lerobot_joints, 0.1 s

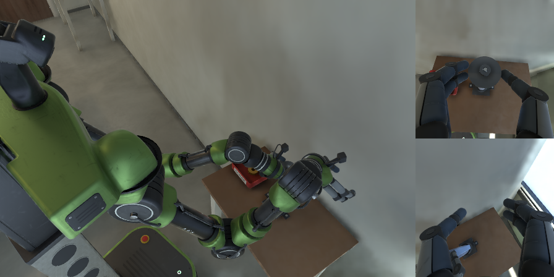R joints 46 28 131 44 -104 100, 513 -557 1094, 57 -53 -63, -68 -73 0, 66, tips 0 -42 146, 12 41 147, -12 41 147. L joints -57 41 80 9 -64 112, 534 -393 985, 70 -22 -68, -31 -95 -1, 56, tips 0 37 145, 12 -36 146, -12 -37 146. Torso joints 505. Camera -57 -580 1797, 48 45 -75, 65 -76 -4
{"right_j1.pos": 46.4, "right_j2.pos": 27.6, "right_j3.pos": 130.6, "right_j4.pos": 44.3, "right_j5.pos": -103.9, "right_j6.pos": 100.3, "right_grip.pos": 52, "right_thumb_x.pos": 0.0, "right_thumb_y.pos": -42.2, "right_thumb_z.pos": 145.7, "right_index_x.pos": 11.5, "right_index_y.pos": 40.6, "right_index_z.pos": 146.6, "right_middle_x.pos": -11.5, "right_middle_y.pos": 40.6, "right_middle_z.pos": 146.9, "left_j1.pos": -57.3, "left_j2.pos": 41.3, "left_j3.pos": 80.5, "left_j4.pos": 8.9, "left_j5.pos": -63.8, "left_j6.pos": 111.6, "left_grip.pos": 44, "left_thumb_x.pos": 0.0, "left_thumb_y.pos": 36.7, "left_thumb_z.pos": 144.6, "left_index_x.pos": 11.5, "left_index_y.pos": -35.8, "left_index_z.pos": 146.1, "left_middle_x.pos": -11.5, "left_middle_y.pos": -37.1, "left_middle_z.pos": 146.1, "t1.pos": 505.4}

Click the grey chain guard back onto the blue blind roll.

{"right_j1.pos": 46.4, "right_j2.pos": 27.6, "right_j3.pos": 130.6, "right_j4.pos": 44.3, "right_j5.pos": -103.9, "right_j6.pos": 100.3, "right_grip.pos": 52, "right_thumb_x.pos": 0.0, "right_thumb_y.pos": -42.2, "right_thumb_z.pos": 145.7, "right_index_x.pos": 11.5, "right_index_y.pos": 40.5, "right_index_z.pos": 146.6, "right_middle_x.pos": -11.5, "right_middle_y.pos": 41.4, "right_middle_z.pos": 146.9, "left_j1.pos": -59.5, "left_j2.pos": 39.1, "left_j3.pos": 88.1, "left_j4.pos": 6.6, "left_j5.pos": -69.0, "left_j6.pos": 114.4, "left_grip.pos": 72, "left_thumb_x.pos": 0.0, "left_thumb_y.pos": 55.8, "left_thumb_z.pos": 144.7, "left_index_x.pos": 11.5, "left_index_y.pos": -52.9, "left_index_z.pos": 146.1, "left_middle_x.pos": -11.5, "left_middle_y.pos": -53.2, "left_middle_z.pos": 146.0, "t1.pos": 505.3}
